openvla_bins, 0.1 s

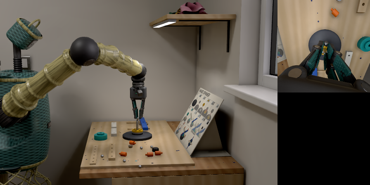R -1 117 1879, 1 99 13, -98 -2 19, 13. Camera 519, -1 -99 -14

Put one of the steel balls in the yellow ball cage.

129 127 142 128 128 128 21
